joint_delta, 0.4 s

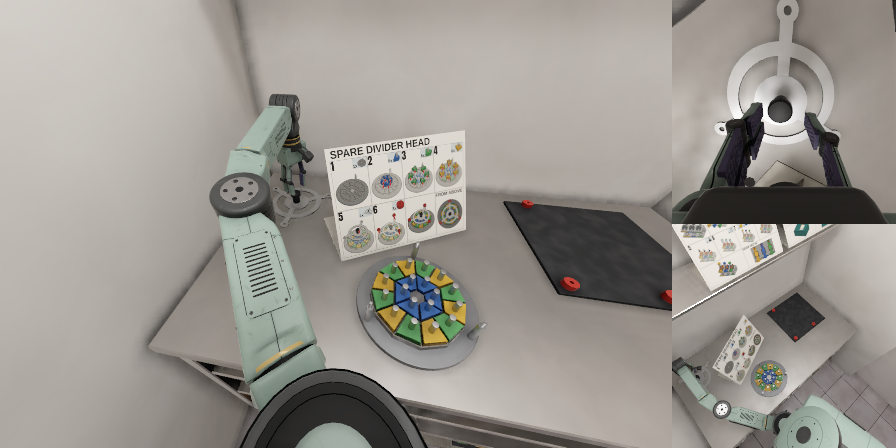R joints -30 101 89 40 84 99 119, 904 121 76, 0 0 -100, 78 -63 0, 52. Torso joints 593. Base. Camera 239 -2 508, 73 -2 -68, -2 -100 0

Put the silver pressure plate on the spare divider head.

R485481505522505480495500 B500500500
